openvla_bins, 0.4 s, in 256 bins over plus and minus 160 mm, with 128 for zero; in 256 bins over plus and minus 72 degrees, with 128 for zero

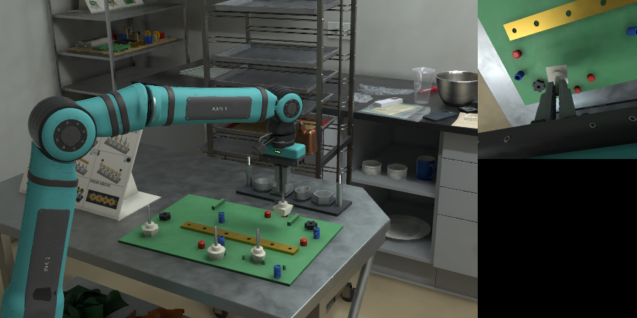R 114 74 1715, 3 94 35, -85 -16 51, 7. Camera 799, -3 -94 -35

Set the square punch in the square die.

132 95 192 128 125 127 0
